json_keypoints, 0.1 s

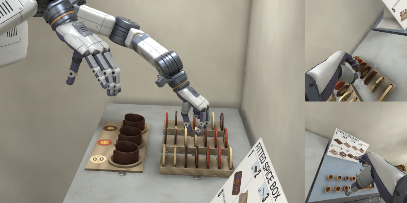R 586 -215 1217, 0 0 -100, 100 0 0, 96, tips 15 -12 123, 21 106 124, 4 106 125, -13 107 122, -28 104 102. L 655 259 947, -2 1 -100, -100 -2 2, 9, tips 15 -36 123, 23 -60 125, 6 -60 125, -10 -40 65, -21 -39 58. Base. Camera 1105 -1005 1511, -40 85 -33, 90 44 2
{"right": {"points": [586.3, -214.9, 1336.6, 528.4, -215.0, 1216.5, 644.4, -215.0, 1216.6], "thumb": [15.0, -12.0, 123.1], "index": [21.1, 105.6, 124.2], "middle": [4.0, 106.3, 125.3], "ring": [-12.5, 106.7, 121.6], "little": [-28.1, 104.4, 102.2]}, "left": {"points": [657.7, 257.8, 1066.9, 640.2, 258.2, 947.3, 669.4, 258.9, 946.6], "thumb": [15.4, -35.9, 123.1], "index": [23.3, -60.0, 124.8], "middle": [6.2, -60.3, 124.6], "ring": [-9.6, -40.1, 64.7], "little": [-21.1, -39.2, 58.3]}, "base": [0.0, 0.0, 0.000]}

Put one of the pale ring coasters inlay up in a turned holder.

{"right": {"points": [586.6, -215.1, 1336.5, 528.6, -215.2, 1216.5, 644.6, -215.1, 1216.6]}, "left": {"points": [717.2, 287.1, 1058.9, 699.5, 284.1, 939.0, 733.1, 291.8, 938.8], "thumb": [15.1, -31.8, 124.0], "index": [23.3, -61.4, 125.0], "middle": [6.2, -61.5, 124.9], "ring": [-9.6, -40.2, 65.6], "little": [-21.0, -39.5, 59.3]}}
